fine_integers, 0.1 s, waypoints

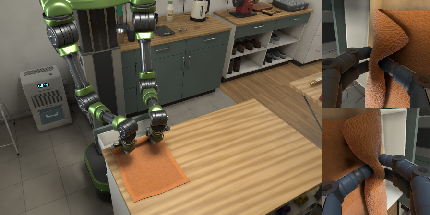R 452 -77 841, -67 0 -74, -74 1 67, 6, tips 0 -11 144, 12 11 146, -12 12 146. L 455 83 841, -67 0 -74, 74 -1 -67, 5, tips 0 9 143, 12 -13 146, -12 -13 146. Base. Camera 1425 -376 1901, -69 37 -62, 46 89 2
45207,-7651,84086,17815,-17961,-6930,610,0,-1139,14365,1151,1143,14632,-1152,1219,14642,45475,8288,84079,-18040,-17863,6891,516,0,944,14331,1152,-1297,14605,-1151,-1267,14579,0,0,0

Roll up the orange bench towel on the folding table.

46517,-7733,83429,16410,-16506,-8551,0,0,-752,14241,1152,544,14383,-1152,591,14355,46801,8297,83444,-16597,-16438,8489,0,0,686,14170,1151,-792,14411,-1151,-797,14401,-20,0,1
